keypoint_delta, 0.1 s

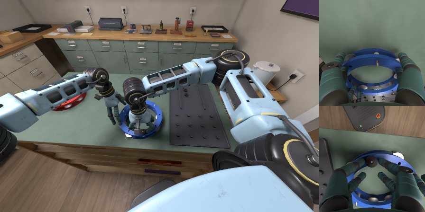R -77 440 250, 0 100 0, -100 0 -3, 28, tips 18 -22 131, 19 22 131, -19 22 131, -19 -22 131. L -196 449 346, 21 98 -4, 19 0 98, 112, tips 19 66 131, 19 -66 131, -19 -66 131, -19 66 130. Base. Head -26 49. Camera 497, 0 76 66, 100 0 0

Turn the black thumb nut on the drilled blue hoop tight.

R500501501495501499504501500t500504500i500496500m500495500r500505500 L501510500497501501497501501m500512504r500494502
